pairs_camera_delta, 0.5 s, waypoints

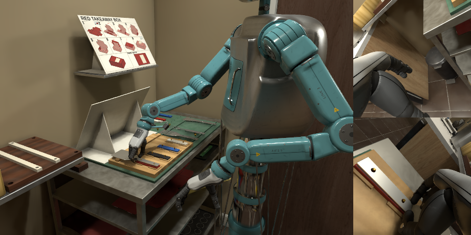R -171 184 1105, -10 92 37, -48 28 -83, 6, tips 18 31 106, 19 61 108, 7 43 68. L 70 280 813, 0 95 32, 100 0 1, 96, tips 15 12 123, 21 -106 124, 4 -106 125. Base. Camera 1432, 0 -95 -32

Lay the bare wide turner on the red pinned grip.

R: position x=+0 y=+3 z=+1 rotation rx=-0.2 ry=+0.1 rz=+0.0 grip=+3 thumb thumb_x=+0 thumb_y=-3 thumb_z=+0 index index_x=+0 index_y=+2 index_z=+0 middle middle_x=+0 middle_y=+0 middle_z=+0 | L: position x=+0 y=+0 z=+0 | base forward=+0 left=+0 turn_left=+0.0
